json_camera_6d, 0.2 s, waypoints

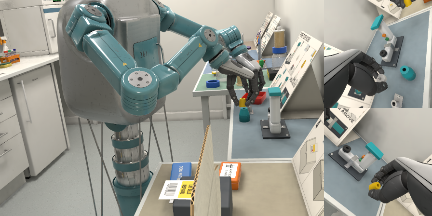R 247 -20 1068, 11 95 29, 98 -6 -20, 14, tips 16 31 124, 24 60 125, 6 60 125. L 334 -68 1305, 11 95 29, -61 -16 77, 18, tips 15 -30 124, 24 -63 125, 6 -63 125. Base. Camera 450, -11 -95 -29
{"right": {"position": [0.247, -0.020, 1.068], "rotation": [0.173, -0.304, 0.937, 0.978, -0.056, -0.199], "gripper": 0.014, "thumb": [0.016, 0.031, 0.124], "index": [0.024, 0.060, 0.125], "middle": [0.006, 0.060, 0.125]}, "left": {"position": [0.334, -0.068, 1.305], "rotation": [-0.784, 0.262, -0.563, -0.611, -0.163, 0.775], "gripper": 0.018, "thumb": [0.015, -0.030, 0.124], "index": [0.024, -0.063, 0.125], "middle": [0.006, -0.063, 0.125]}, "base": [0.000, 0.000, 0.000]}

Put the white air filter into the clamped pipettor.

{"right": {"position": [0.247, -0.021, 1.068], "rotation": [0.173, -0.304, 0.937, 0.978, -0.056, -0.198], "gripper": 0.000, "thumb": [0.016, 0.043, 0.121], "index": [0.023, 0.054, 0.123], "middle": [0.006, 0.054, 0.122]}, "left": {"position": [0.343, -0.057, 1.251], "rotation": [-0.784, 0.263, -0.563, -0.611, -0.163, 0.775], "gripper": 0.004, "thumb": [0.016, -0.039, 0.122], "index": [0.023, -0.057, 0.123], "middle": [0.006, -0.058, 0.123]}, "base": [0.000, 0.001, 0.001]}
